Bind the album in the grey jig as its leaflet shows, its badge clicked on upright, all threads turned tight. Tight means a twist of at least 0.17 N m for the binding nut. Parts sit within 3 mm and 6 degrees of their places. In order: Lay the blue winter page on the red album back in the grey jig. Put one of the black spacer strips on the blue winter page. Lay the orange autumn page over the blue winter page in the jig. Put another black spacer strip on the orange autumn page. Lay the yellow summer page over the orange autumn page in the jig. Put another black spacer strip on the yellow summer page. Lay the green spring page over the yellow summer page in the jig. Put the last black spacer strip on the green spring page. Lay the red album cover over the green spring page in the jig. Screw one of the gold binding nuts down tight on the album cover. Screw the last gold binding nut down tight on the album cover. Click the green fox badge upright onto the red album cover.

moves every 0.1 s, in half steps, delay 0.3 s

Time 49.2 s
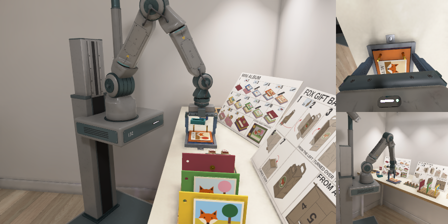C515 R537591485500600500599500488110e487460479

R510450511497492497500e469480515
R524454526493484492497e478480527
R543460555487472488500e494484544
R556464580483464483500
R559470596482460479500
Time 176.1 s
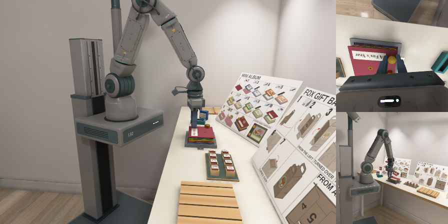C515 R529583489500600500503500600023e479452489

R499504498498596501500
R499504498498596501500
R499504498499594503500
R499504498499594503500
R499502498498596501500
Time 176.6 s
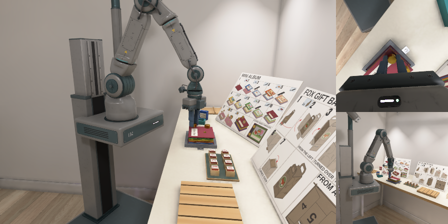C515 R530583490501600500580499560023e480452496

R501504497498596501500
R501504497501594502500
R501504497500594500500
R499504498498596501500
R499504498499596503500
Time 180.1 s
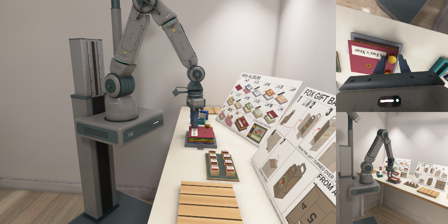C515 R530583489500600500472501596035e479452490

R501498502500392500500
R500498500502392499500
R500500500502390499500
R500500500500390500500
R500500500500392500500
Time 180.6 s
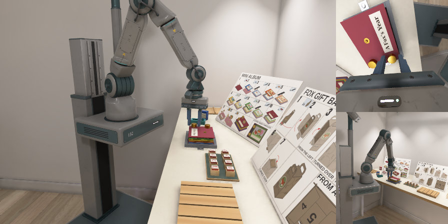C515 R530583489500600500403500526035e477454480

R498500501502392499500
R498500501502392499500
R500498500501392497500
R500498500502392499500
R500500500500392500500
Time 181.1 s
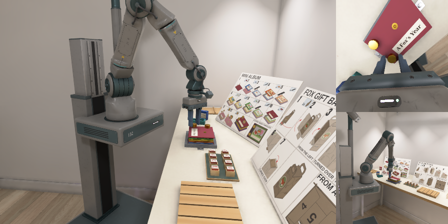C515 R530583489500600500435500424035e474459467

R500500500500392500500
R498500501502400499500e491544438
R500500500502438499500
R499500498500478500500
hold
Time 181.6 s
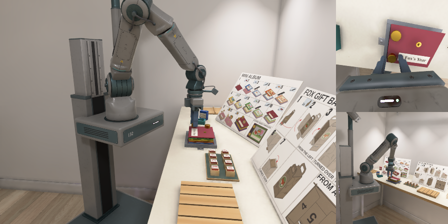C515 R530582489500600500531500405035e472468453

R500500500500500500500
hold
R500500500500508500480
R498500501500546500500
R500500500500588500500
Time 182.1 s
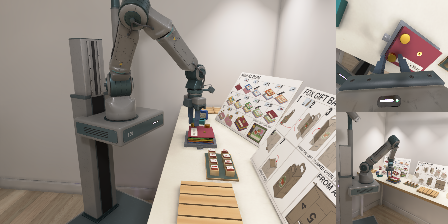C515 R530582489500600500548500412035e472469451

R500500500498608501500e506468547
R500500500498612501500
R500500500498612501500
R500500500498610501500
R499500498498610501500
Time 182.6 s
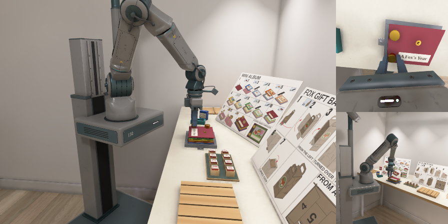C515 R530582489500600500495500400024e473464458

R499500498499610503500
R499502498499610503500
R499502498498610501500
R500500500498610501500
R500500500498610501500
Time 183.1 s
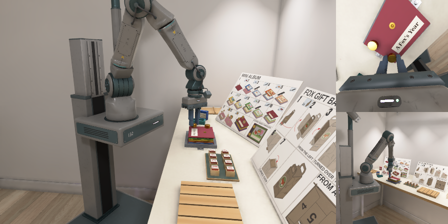C515 R530582489500600500411500454023e475457471

R499502498500610500500
R499502498500610500500
R499502498499612503500
R499502498499612503500
R499502498498610501500
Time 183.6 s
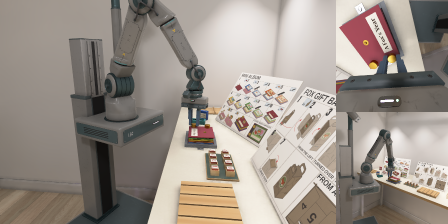C515 R530582489500600500415500553023e477454482

R499502498498610501500
R499502498498610501500
R499502498498610501500
R499502498498610501500
R499502498499610503500
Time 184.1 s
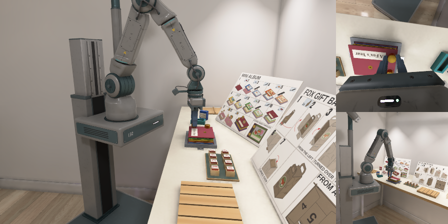C515 R530582489500600500514500599023e479452492

R499502498499610503500
R499502498498610501500e506500517
R499502498498610501500
R499502498498610501500
R499502498498610501500
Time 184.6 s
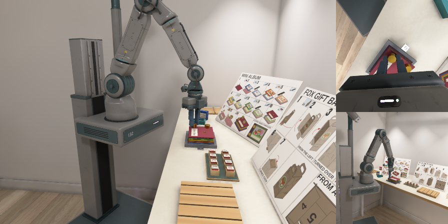C515 R530582489500600500588500548023e480452498

R499502498498612501500
R499502498500612500500
R499502496500610500500
R499502496499610503500
R499502496499610503500
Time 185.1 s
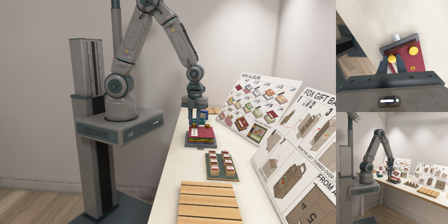C515 R530582489500600500586500448023e481451503

R499502496498610501500
R499502496498602501500
R499502496498564501500
R499502498498524501500e505502515
hold
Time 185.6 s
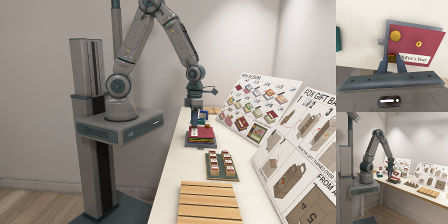C515 R530582489500600501499501400023e483452510

hold
R499502496498452501512e501502504
R499502496500406500500
R499502498500388500500
R500500500500388500500
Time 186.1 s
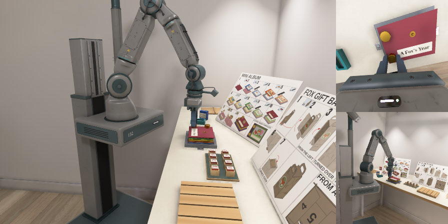C515 R530583489500600500474501404023e484452513

R501500502500388500500
R500500500500390500500
R500500500502390499500
R500500500502390499500
R500500500500390500500
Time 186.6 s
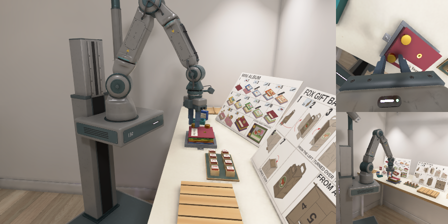C515 R530583489500600500562500421035e483452508

R500500500500390500500
R500500500502390499500
R500500500502390499500
R500500500500390500500
R498500501500390500500
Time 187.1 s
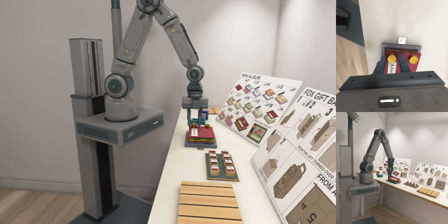C515 R530583489500600500597500523035e481452501

R500500500500390500500
R500500500502390499500
R500500500502390499500
R500500500500390500500
R498500501500388500500
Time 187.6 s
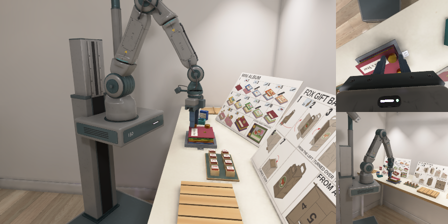C515 R530583489500600500539500592035e480452496

R500500500500390500500
R500500500500390500500
R500500500502390499500
R500500500502390499500
R500500500500390500500
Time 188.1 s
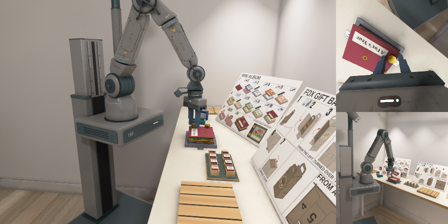C515 R530583489500600500440500580035e478453489

R500500500500390500500
R500502500502390499500
R500500500502390499500
R500500500502390499500
R500500500502390499500e491518450
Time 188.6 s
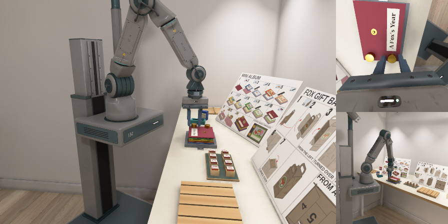C515 R530583489500600500401500488035e477455480

R498502501502390499500e491524444
R498500501499390498500e490528440
R500500500499390498500
R500500500502390499500
R500502500503396501500e493548431
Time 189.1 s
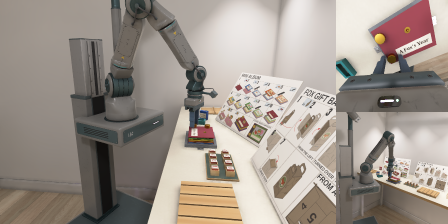C515 R530583489500600500460500408035e475459468

R500500500500436500500e493540445
R500500500500478500500
hold
R500500500
R499500498500508500480
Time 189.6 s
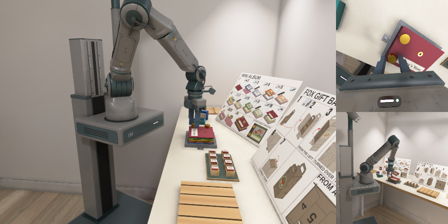C515 R530583489500600500547500412035e472469451

R500500500500548500500
R500500500500588500500
R500500500500608500500
R500500500498612501500
R500500500498612501500
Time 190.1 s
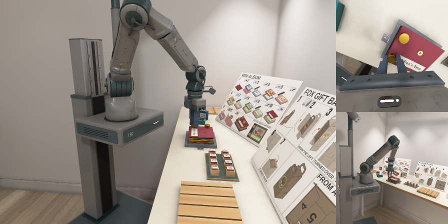C515 R530583489500600500535500406023e473468453

R499500498498610501500
R499500498498610501500
R499500498499610503500
R499500498499612503500
R499500498497612503500
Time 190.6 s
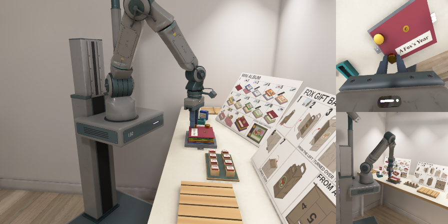C515 R530583489501600501437501422023e474460467

R499500498497610503500
R499500498499610503500
R499502498499610503500
R499502498499610503500
R499502496499612503500
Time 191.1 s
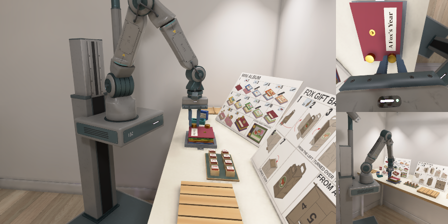C515 R530583489501600500401501515023e477455479

R499502496499612503500
R497502499499610503500
R497502499498610501500
R497502499498610501500
R497502499499610503500
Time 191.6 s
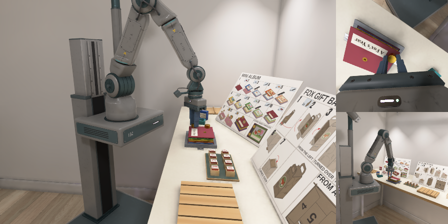C515 R530583489500600500464500593023e479453488

R497502499499612503500
R497502499499612503500
R497502499498610501500
R499502498498610501500e506500517
R499502498499610503500
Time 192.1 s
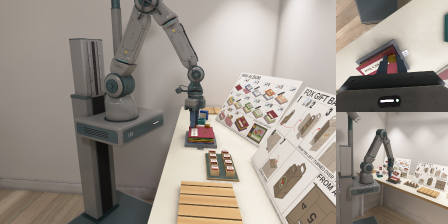C515 R530583489500600500562500578023e480452496

R499502498501610502500
R499502498498612501500
R499502498498612501500
R499502498498610501500
R499502498498610501500
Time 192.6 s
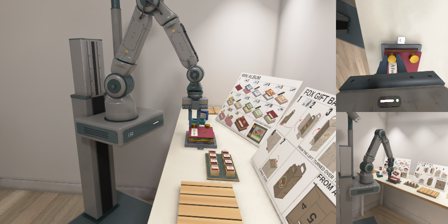C515 R530583489500600500599500486023e482452501

R501502497498612501500
R501502497498612501500
R501502497498610501500
R501502497498602501500
R501502497498564501500e509506526
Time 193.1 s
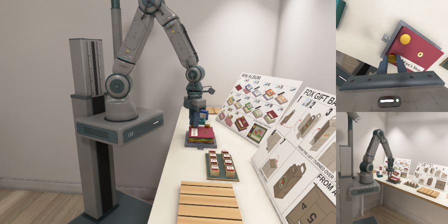C515 R529583489500600500537500407023e484452508

R501502497500524500500
hold
hold
R500500500500500500500
hold
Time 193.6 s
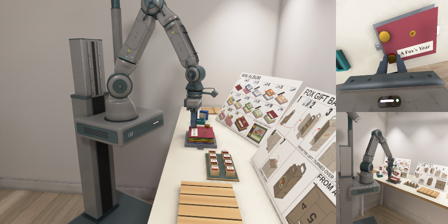C515 R529583490500600500467500406023e485453515

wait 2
R501500497500452500512e503500501
R501500496500408500500
R501502497500394500500
R499500498500394500500
R500500500500392500500
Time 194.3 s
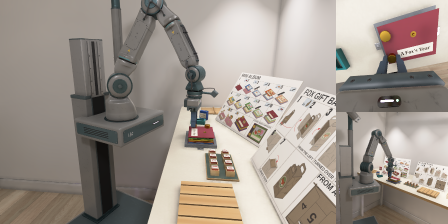C515 R530583489500600500480500402031e485453515

R500500500502394499500
R500500500502394499500
R500498500502394499500
R500498500500394500500
R500500500500394500500
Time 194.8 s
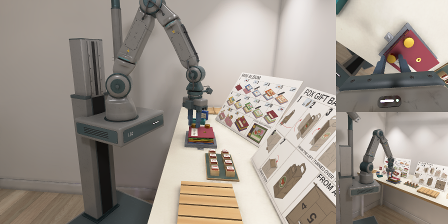C515 R530584489500600500572500430035e484452508

R498500501502394499500
R500500500502394499500
R500500500500394500500
R500500500500394500500
R500500500500394500500
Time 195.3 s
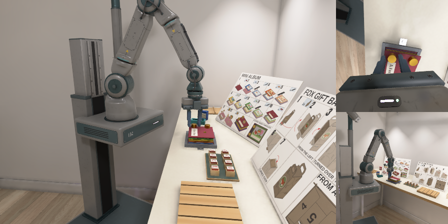C515 R530583489500600500597500523035e482452502

R500500500500394500500
R500500500502394499500
R498500501502394499500
R498500501500394500500
R500500500500394500500
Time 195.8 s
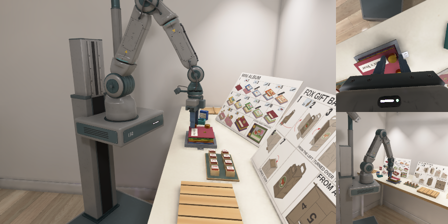C515 R530583489500600500523500597035e480452494

R500500500500394500500
R500500500500394500500
R500500500502394499500
R500500500502394499500
R500498500500394500500
